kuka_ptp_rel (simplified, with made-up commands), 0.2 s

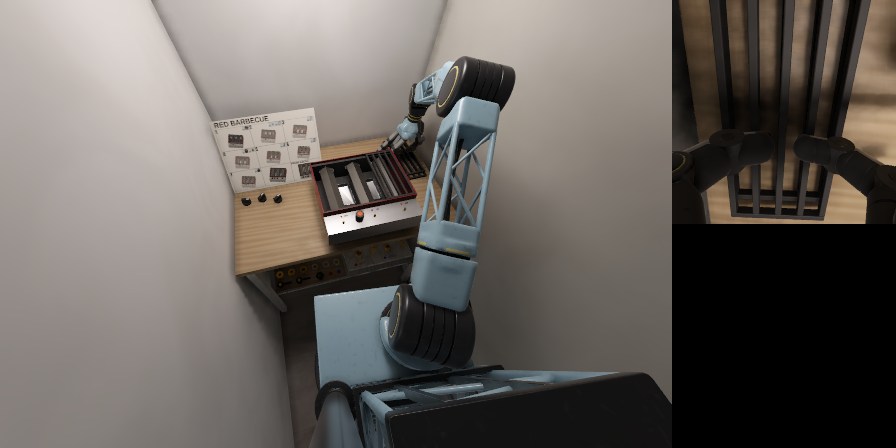R joints 22 56 9 68 -9 56 -110, 867 -258 43, 0 -1 -100, -14 99 -1, 15, tips 0 -20 158, 30 122 159, 0 18 160, -30 123 159. Torso joints 497. Base. Camera 9 194 795, 53 -7 -84, -13 -99 0

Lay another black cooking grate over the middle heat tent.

PTP_REL {A1 0.02, A2 0.83, A3 -0.05, A4 0.09, A5 -0.14, A6 -0.93, A7 0.05}
GRIP(16.8)
